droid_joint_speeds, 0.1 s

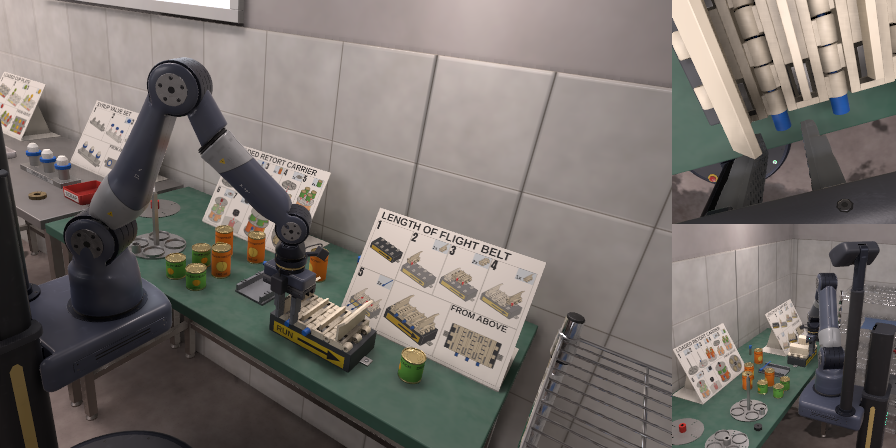R joints 59 33 99 0 47 -59, 272 -345 84, 0 0 -100, 0 -100 0, 30. Torso joints 530. Base. Camera -427 -869 693, 79 48 -39, 56 -82 11

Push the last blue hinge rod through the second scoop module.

[-0.08, -0.46, 0.03, -0.02, 0.46, 0.22, 0.71, 0.000, 0.000, 0.000, 0.00]
